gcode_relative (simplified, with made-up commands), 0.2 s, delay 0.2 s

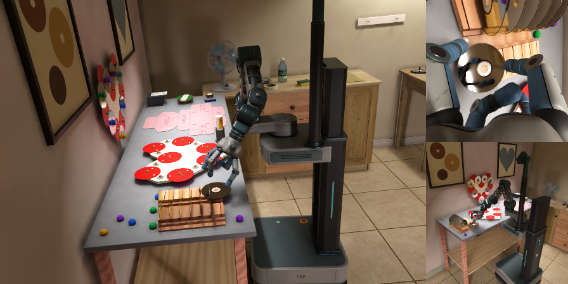R 368 426 93, 52 29 -80, 64 -75 14, 130, tips 0 -74 158, 29 0 158, 0 74 158, 24 0 98. Base. Camera 240 1659 793, 9 -91 -41, -99 -6 -9

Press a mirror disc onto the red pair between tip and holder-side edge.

G91 G1 X1.9 Y2.9 Z-18.9 A0.9 B0.4 C-1.2 S129.6
